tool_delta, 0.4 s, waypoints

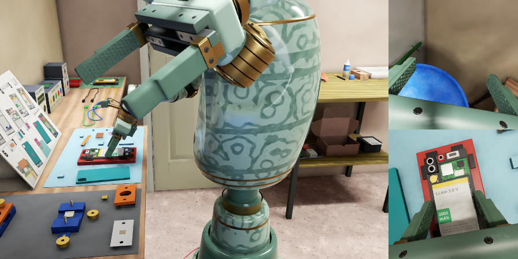R -282 497 1061, -49 87 -6, -11 0 99, 64. L -76 80 313, -72 50 -49, -57 -2 82, 110. Base. Camera 531, 0 37 93, 100 -1 0

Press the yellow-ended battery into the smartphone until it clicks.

R505500494501500499471 L500500500 B500500500
